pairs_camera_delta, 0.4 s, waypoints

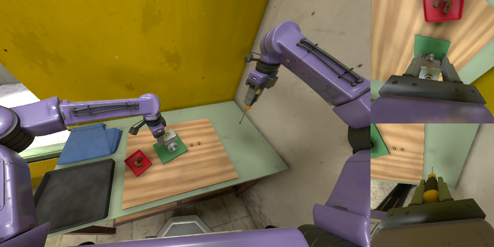R 274 -99 513, 1 68 74, 85 -39 35, 30. L -130 73 598, 0 67 74, -53 -63 57, 50. Base. Camera 640, 0 -67 -74

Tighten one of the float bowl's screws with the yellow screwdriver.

R: position x=-101 y=+6 z=-2 rotation rx=+0.0 ry=-12.9 rz=-13.5 grip=-30 | L: position x=-25 y=-25 z=-30 rotation rx=+3.5 ry=+9.3 rz=-2.5 grip=+35
